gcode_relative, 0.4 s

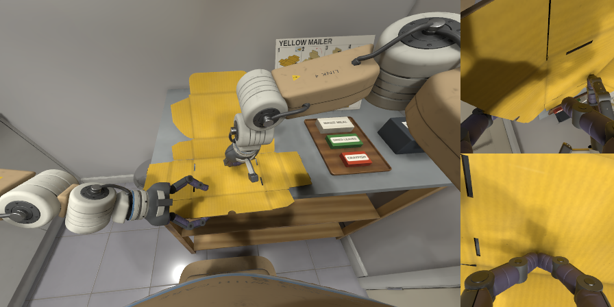R 425 -52 840, 33 7 -94, -20 98 0, 0, tips 0 -6 144, 0 4 145. L 296 49 860, 24 -77 -59, 93 1 37, 58, tips 0 35 146, 0 -40 147. Base. Head -5 52. Camera 100 -4 1304, 62 -5 -79, -8 -100 0

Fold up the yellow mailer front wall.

T1 G91 G1 X0.0 Y-0.1 Z0.0
T1 M100 (index) 0.0 -1.0 -0.1
T2 G91 G1 X40.5 Y1.6 Z31.6 A0.0 B0.0 C0.0 S45.4
T2 M100 (index) 0.0 5.3 0.0
